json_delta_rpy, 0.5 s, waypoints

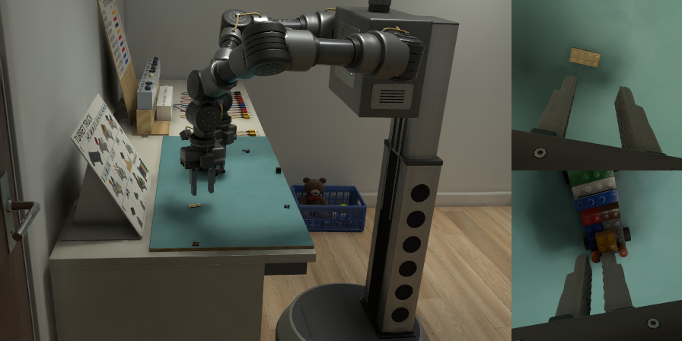R 504 -1 54, 0 0 -100, -70 -72 0, 12. L 562 224 68, 0 -1 -100, -95 -32 0, 38. Base. Camera 610 1610 668, -13 -92 -36, -99 12 4

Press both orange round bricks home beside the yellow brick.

{"right": {"position": {"x": 0.0, "y": -7.7, "z": 12.7}, "rotation": {"roll": -0.9, "pitch": -0.6, "yaw": 0.0}}, "left": {"position": {"x": 0.2, "y": -0.1, "z": -0.2}}}
